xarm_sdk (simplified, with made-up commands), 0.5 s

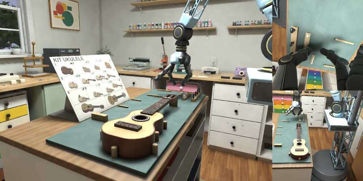R 499 -181 111, 4 2 -100, 98 22 4, 26, tips 0 -31 176, 30 124 157, 0 18 178, -30 121 161. Base. Camera 197 908 307, 46 -86 -22, -88 -47 1
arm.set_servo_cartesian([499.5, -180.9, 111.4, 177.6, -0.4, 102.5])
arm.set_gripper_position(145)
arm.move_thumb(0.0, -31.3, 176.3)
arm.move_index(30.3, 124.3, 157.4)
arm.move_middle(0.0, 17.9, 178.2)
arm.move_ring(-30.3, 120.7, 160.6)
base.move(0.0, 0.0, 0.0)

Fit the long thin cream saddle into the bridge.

arm.set_servo_cartesian([504.4, -278.6, 65.4, 177.5, 0.1, 90.6])
arm.set_gripper_position(79)
arm.move_thumb(0.0, -21.3, 175.3)
arm.move_index(30.3, 124.5, 156.6)
arm.move_middle(0.0, 15.8, 177.6)
arm.move_ring(-30.3, 124.2, 157.3)
